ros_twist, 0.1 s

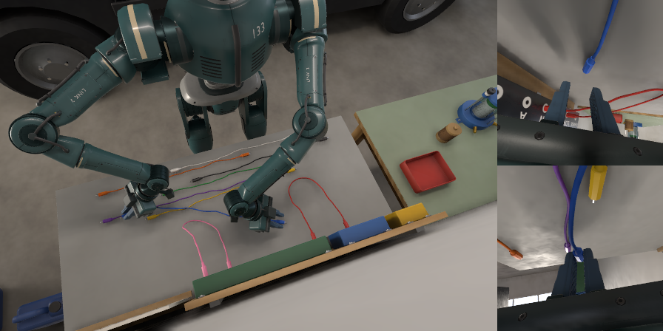R 339 -431 859, 15 -69 -71, 98 21 0, 11. L 510 43 855, 30 65 -70, -90 43 1, 28. Base. Camera 639 -160 1760, -36 17 -92, 31 95 5

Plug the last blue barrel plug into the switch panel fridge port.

right_twist: {linear: {x: 0.000, y: 0.000, z: 0.000}, angular: {x: 0.00, y: 0.00, z: 0.00}}
right_gripper: {position: 0.000}
left_twist: {linear: {x: -0.013, y: 0.010, z: -0.085}, angular: {x: 0.00, y: 0.00, z: 0.00}}
left_gripper: {position: 0.027}
cmd_vel: {linear: {x: 0.000, y: 0.000}, angular: {z: 0.00}}
